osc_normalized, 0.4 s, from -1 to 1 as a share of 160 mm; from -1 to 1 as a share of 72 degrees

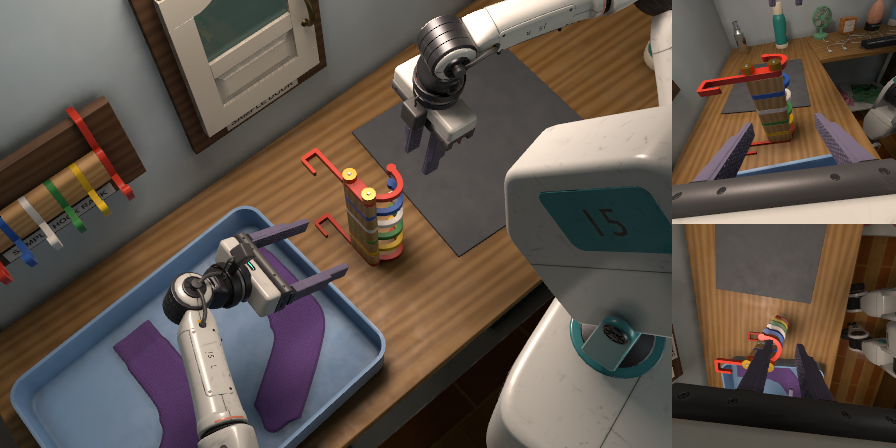R 437 -179 331, 10 2 -99, -94 34 -9, 36. L 520 -6 203, -24 -83 -50, -96 27 0, 96. Base. Camera 98 384 1331, 33 -34 -88, -81 -59 -8

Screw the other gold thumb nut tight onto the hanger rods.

done
